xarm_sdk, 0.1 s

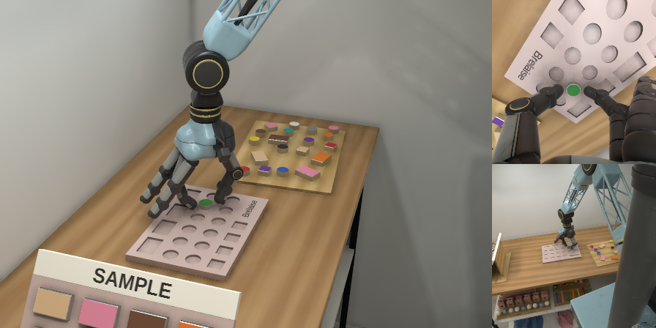R 747 26 38, 0 0 -100, 88 47 0, 37, tips 0 -32 176, 30 116 165, 0 28 178, -30 116 165. Camera 583 1146 694, 7 -89 -46, -100 -9 3
arm.set_servo_cartesian([747.2, 26.1, 37.7, 180.0, 0.1, 117.8])
arm.set_gripper_position(205)
arm.move_thumb(0.0, -31.6, 175.6)
arm.move_index(30.3, 115.6, 164.8)
arm.move_middle(0.0, 28.5, 178.0)
arm.move_ring(-30.3, 115.5, 164.9)

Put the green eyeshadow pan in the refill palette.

arm.set_servo_cartesian([745.5, 24.7, 45.5, 180.5, 0.0, 117.8])
arm.set_gripper_position(165)
arm.move_thumb(0.0, -28.6, 175.6)
arm.move_index(30.3, 121.6, 159.8)
arm.move_middle(0.0, 22.5, 177.0)
arm.move_ring(-30.3, 121.5, 159.9)
